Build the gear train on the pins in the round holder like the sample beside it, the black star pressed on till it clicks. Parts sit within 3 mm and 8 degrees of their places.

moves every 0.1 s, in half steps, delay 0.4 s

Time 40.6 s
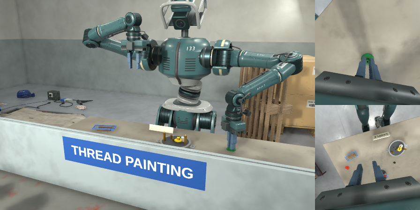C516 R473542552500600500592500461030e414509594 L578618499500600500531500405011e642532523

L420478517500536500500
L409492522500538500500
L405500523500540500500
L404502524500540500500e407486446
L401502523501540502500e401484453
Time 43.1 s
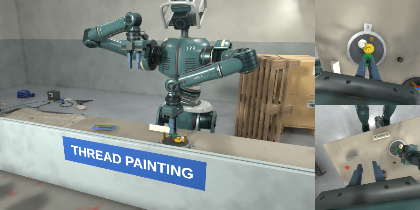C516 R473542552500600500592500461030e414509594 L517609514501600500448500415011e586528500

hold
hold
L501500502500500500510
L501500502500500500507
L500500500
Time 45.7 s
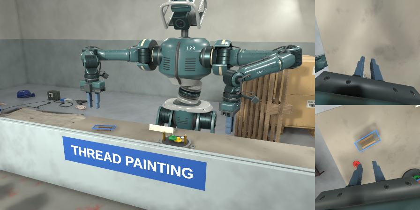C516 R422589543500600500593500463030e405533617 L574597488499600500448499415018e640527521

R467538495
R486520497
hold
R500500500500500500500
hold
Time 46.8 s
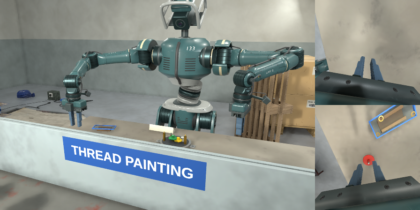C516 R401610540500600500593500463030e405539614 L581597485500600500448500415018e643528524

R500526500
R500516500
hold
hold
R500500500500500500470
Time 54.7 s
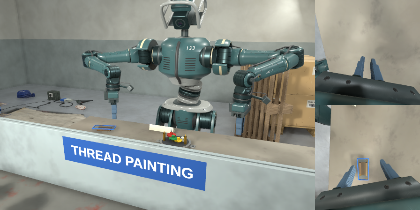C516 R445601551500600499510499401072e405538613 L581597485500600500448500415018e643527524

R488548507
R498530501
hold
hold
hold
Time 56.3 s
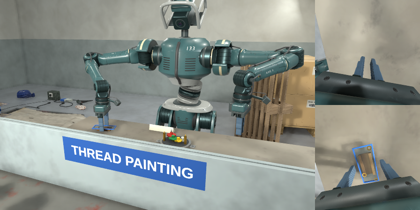C516 R432619555500600500490500401072e405541623 L581597485500600500448500415018e643527524

hold
R500500500500500500493
hold
R500500500500500500493
hold
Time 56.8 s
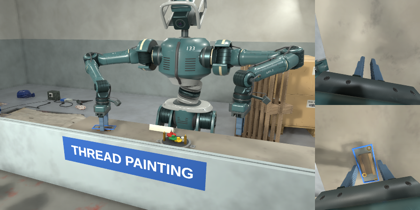C516 R432619555500600500489500401058e405541622 L581597485500600500448500415018e643527524

R500500500500500500493
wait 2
R500480500
R502454499
R512426493
R529416486500502500500
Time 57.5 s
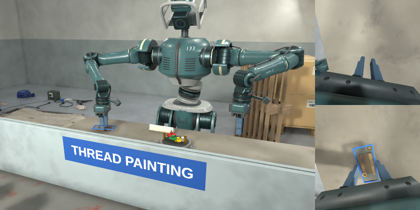C516 R432619555500600500490500401049e405541622 L581597485500600500448500415018e643527524

R555434472500504500500
R581464461500508500500
R598486454500510500500
R601496452500510500500e518506399
R599500453499508498500e527504397
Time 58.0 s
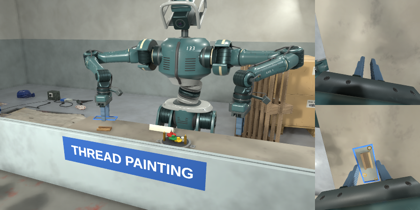C516 R436604554499600500489500401049e405538623 L581597485500600500448500415018e643527524

R599500453499508498500
R599500453499508498500
R599502453500508500500
R599500453498508501500
R601500452498510501500
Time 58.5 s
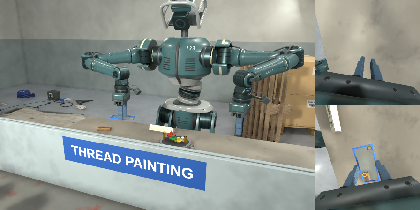C516 R461601542500600500481500402049e408539599 L581597485500600500448500415018e643527524

R601500452497510499500
R601500452499508498500
R597500452499508498500
R599500453500508500500
R599500453498508501500
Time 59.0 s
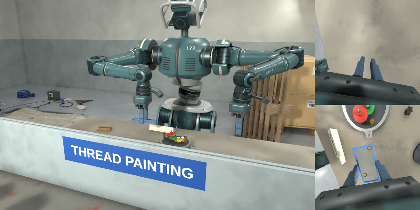C516 R487601530499600500473500404049e422542574 L581597485500600500448500415018e643527524

R594500455498508501500
R570506466497506499500
R543512479499504498500
R518510490
R506504498
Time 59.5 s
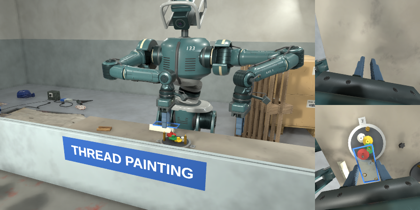C516 R513601518499600501466500406049e445544555 L581597485500600500448500415018e643527524

hold
hold
hold
hold
R498512501
R498522501
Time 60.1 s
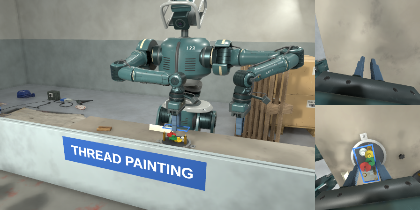C516 R522603514500600500463500407049e455545551 L581597485500600500448500415018e643527524

R498526501
R499522498
R500520500
R500516500
R500510500
hold
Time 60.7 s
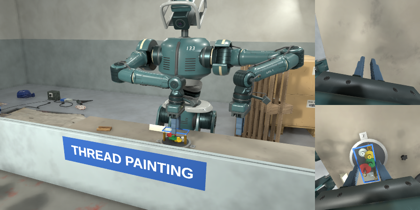C516 R521607514500600500463500407049e455547551 L581597485500600500448500415018e643527524

hold
R500502500500500500511
hold
hold
hold
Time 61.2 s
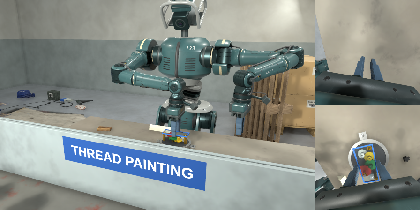C516 R521609514500600500463500407049e456548551 L581597485500600500448500415018e643527524

R499490498
R498472494
R487458480500496500493
R471456458500492500500
R453466435500488500493
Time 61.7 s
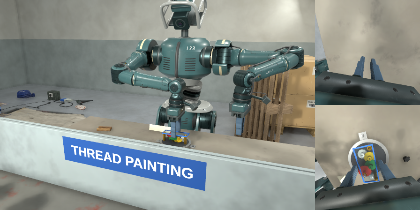C516 R521610514500600500463500407060e456549551 L581597485500600500448500415018e643527524

R445484423500486500493
R444500420500484500500
R444510420500484500494
R450526430500486500500
R462550447498490501500
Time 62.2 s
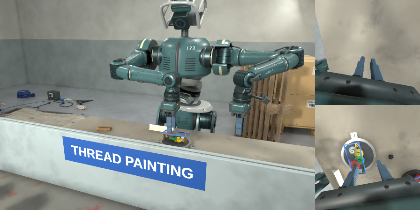C516 R514601504500600500469500405049e455543551 L581597485500600500448500415018e643527524

R478560470
R492554486498498501500
R498536496
hold
hold
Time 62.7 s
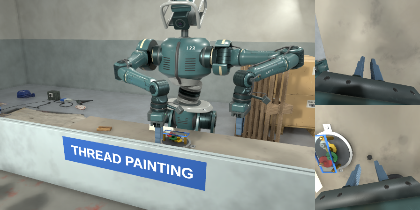C516 R502608487500600500480500402040e460544549 L581597485500600500448500415018e643527524

hold
R506512498
R509526496
R507532497
R504526498
R503516501
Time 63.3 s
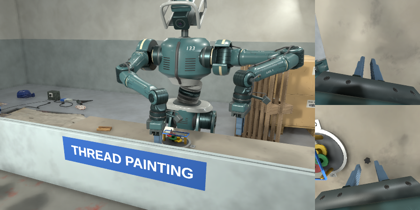C516 R502614486500600500481500402040e462548549 L581597485500600500448500415018e643527524

R500506500
hold
R500500500500500500460
R500500500
hold
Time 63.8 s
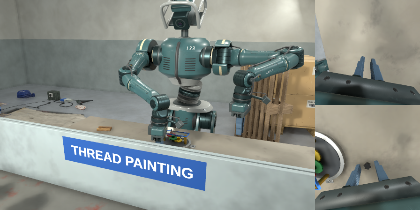C516 R503620485500600500481500402040e465551549 L581597485500600500448500415018e643527524

hold
hold
hold
hold
hold
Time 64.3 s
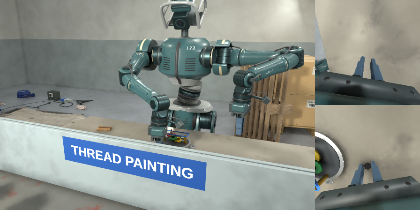C516 R503620485500600500481500402021e465551549 L581597485500600500448500415018e643527524

R500480500
R500454500
R502424506
R507412517502502499500
R518424542500506500500
R529448572500512500500
R538476593500514500500
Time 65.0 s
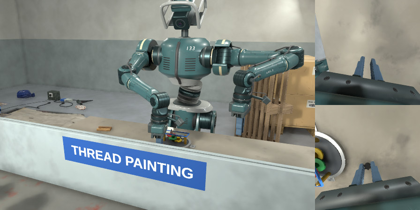C516 R503615485500600499481499402020e464549549 L581597485500600500448500415018e643527524

R540492598502516499500
R541500600503516501500
R538502595503514501500
R529508572502510499500
R520514546502508499500
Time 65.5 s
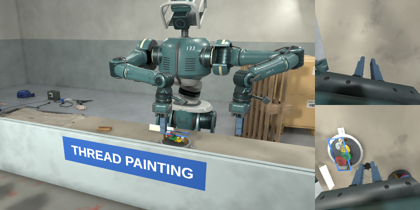C516 R508599498500600499474499403020e453541551 L581597485500600500448500415018e643527524

R509512522
hold
hold
hold
R500514500
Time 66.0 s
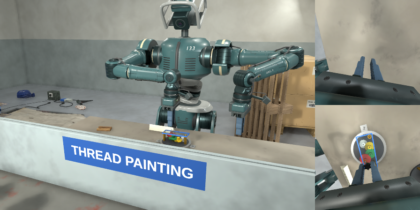C516 R516601519500600500464500407020e449543553 L581597485500600500448500415018e643527524

R501528502
R501532502
R500526500
R500522500
R500520500
R500522500
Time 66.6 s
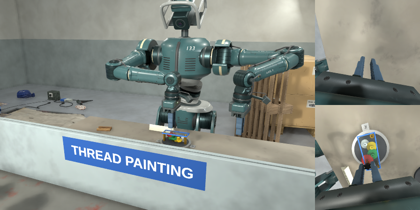C516 R517604520499600500463500407020e449545553 L581597485500600500448500415018e643527524

hold
hold
hold
R498512501
R500502500
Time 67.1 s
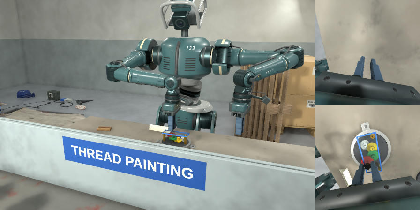C516 R517607520500600500463499407020e450546554 L581597486500600500448500415018e643527524

R500498500
R500494500
hold
R502496499
hold
hold
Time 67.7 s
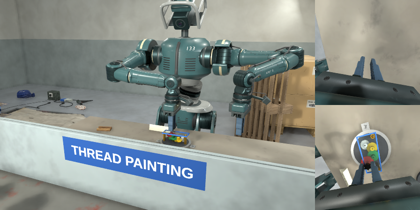C516 R517607520500600500463500407020e450546553 L581597485500600500448500415018e643527524

R500502500
R500506500
hold
R500502500499500498510
hold
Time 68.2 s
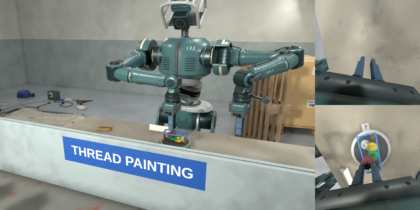C516 R517606520499600500463500407020e450546553 L581597485500600500448500415018e643527524

R500500500500500500500
hold
R500498500
R500482500
R494464502
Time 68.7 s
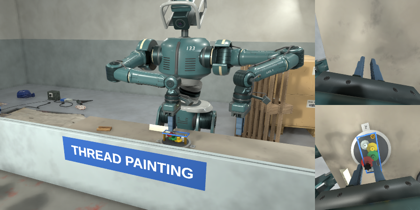C516 R517606520500600500463500407030e449546554 L581597485500600500448500415018e643527524

R476446510
R454442520
R434452528
R425468532
R436482528
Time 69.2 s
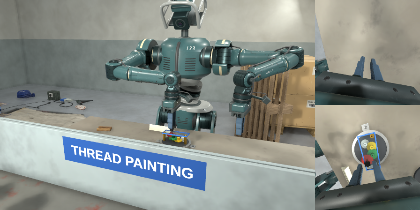C516 R516602520500600500463500407030e449544553 L581597485500600500448500415018e643527524

R456488519
R480494509
R494498502
hold
hold
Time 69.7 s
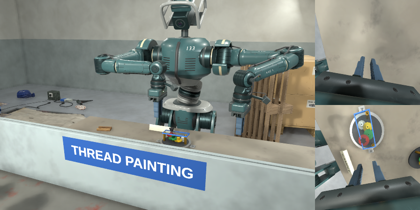C516 R500592527500600500463500407030e434539562 L581597485500600500448500415018e643527524

hold
hold
hold
hold
hold
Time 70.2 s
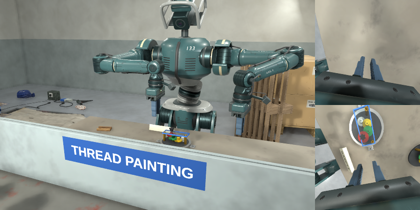C516 R499591527500600500463500407030e432538563 L581597485500600500448500415018e643527524

hold
hold
hold
hold
hold
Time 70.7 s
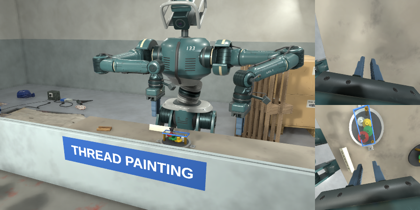C516 R499591527500600500463500407030e432538563 L581597485500600500448500415018e643527524

done
